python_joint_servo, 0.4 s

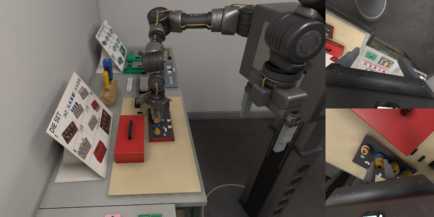R joints 85 38 -112 108 -67 -11 -55, 461 -270 92, 0 0 -100, 56 -83 0, 23. L joints 146 34 -121 136 -60 34 -171, 371 230 422, 0 0 -100, 0 100 0, 110. Torso joints 873. Base. Camera 713 523 755, -27 -76 -59, -95 32 2
right.servo_j([1.492, 0.662, -1.961, 1.887, -1.168, -0.193, -0.964])
right.gripper.move(0.023)
left.servo_j([2.551, 0.588, -2.108, 2.366, -1.044, 0.598, -2.992])
left.gripper.move(0.110)
torso.move(0.873)
base.move(0.000, 0.000, 0.000)

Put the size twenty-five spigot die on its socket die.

right.servo_j([1.471, 0.653, -1.965, 1.859, -1.151, -0.202, -0.984])
right.gripper.move(0.001)
left.servo_j([2.552, 0.588, -2.107, 2.367, -1.043, 0.598, -2.991])
